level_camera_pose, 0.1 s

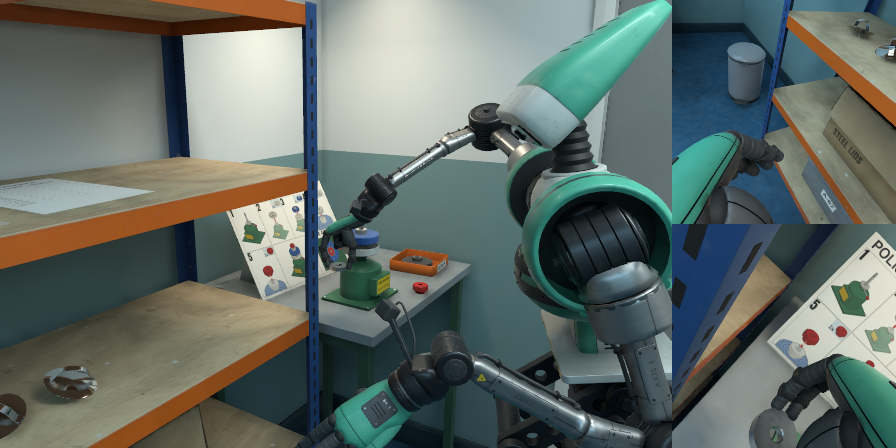R 6 432 1340, -1 100 0, -89 -1 46, 40, tips 15 17 125, 24 72 126, 6 72 126, -9 41 57, -21 40 52. L -7 494 724, -41 71 58, 71 -16 69, 96, tips 15 12 123, 21 -106 124, 4 -106 125, -13 -107 122, -28 -104 102. Base. Camera 569, 0 24 97, 100 0 0
R502608585499600500411499546040t500500500i500500500m500500500r500500500l500500500 L498624431459571558571484569096t500500500i500500500m500500500r500500500l500500500 B500500500

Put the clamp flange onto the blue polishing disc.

R503593588499600500411499546024t500510499i499494499m500496499r499501499l500501499 L498623431459571558571484569096
